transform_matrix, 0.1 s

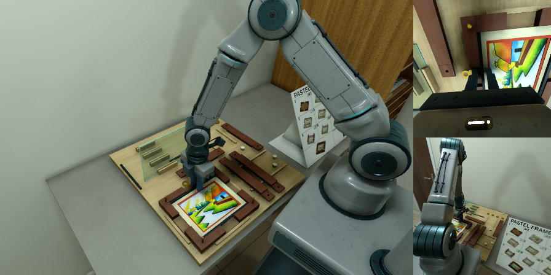R 454 175 50, 0 0 -100, -99 13 0, 20. Base. Camera 61 612 731, 49 -60 -63, -75 -66 4
matrix: -0.129 -0.992 -0.004 0.454 -0.992 0.129 -0.003 0.175 0.004 0.004 -1.000 0.050; gripper: 0.020
base: 0.000 0.000 0.000

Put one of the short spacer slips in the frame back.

matrix: -0.129 -0.992 -0.003 0.464 -0.992 0.129 -0.004 0.164 0.004 0.003 -1.000 0.074
